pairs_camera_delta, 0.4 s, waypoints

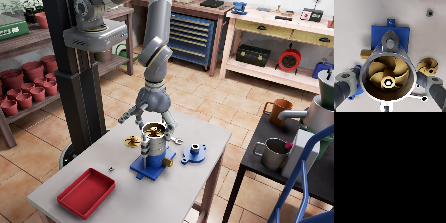R -49 66 859, -5 81 58, -86 -33 39, 85, tips 0 -59 176, 30 121 160, 0 50 178, -30 120 161. Camera 713, 5 -82 -58

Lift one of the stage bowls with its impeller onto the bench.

position x=+1 y=-10 z=-7 rotation rx=+0.0 ry=-0.2 rz=-0.2 grip=-15 thumb thumb_x=+0 thumb_y=+36 thumb_z=-6 index index_x=+0 index_y=-14 index_z=+9 middle middle_x=+0 middle_y=-49 middle_z=-15 ring ring_x=+0 ring_y=-13 ring_z=+9
